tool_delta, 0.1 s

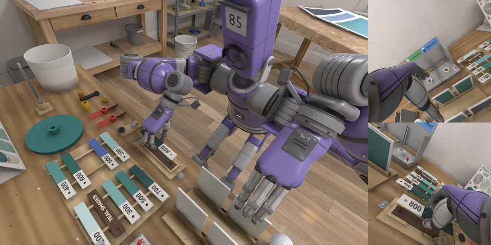R -57 552 449, -1 100 -2, -71 -2 -70, 25, tips 15 27 124, 24 67 126, 7 67 125, -10 42 56. L 163 333 179, 0 100 0, 69 0 72, 96, tips 15 12 123, 21 -106 124, 4 -106 125, -13 -107 122. Base. Camera 632, 5 71 71, 100 -7 0

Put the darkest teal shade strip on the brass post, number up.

R500498502500500500485t502516496i499491498m500492497r500500500 L500500500 B500500500
